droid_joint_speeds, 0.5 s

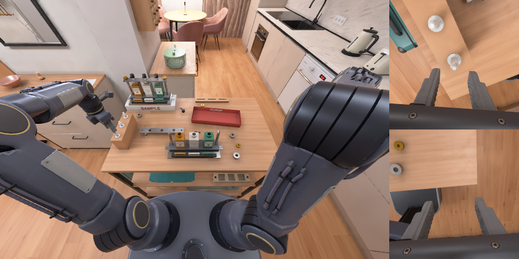R joints -53 28 -104 94 15 78 -51, 351 -419 261, 0 0 -100, 0 -100 0, 56. L joints 17 19 -5 87 -19 67 134, 445 418 174, 0 0 -100, -51 -86 0, 38. Torso joints 577. Base. Head 0 53. Camera 47 0 683, 61 0 -80, 0 -100 0

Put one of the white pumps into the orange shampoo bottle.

[0.00, 0.00, 0.00, 0.00, 0.00, 0.00, 0.00, 0.49, 0.04, 0.10, -0.03, 0.13, 0.00, -0.25, 0.01, 0.66, 0.000, 0.000, 0.000, 0.000, 0.00, 0.00]
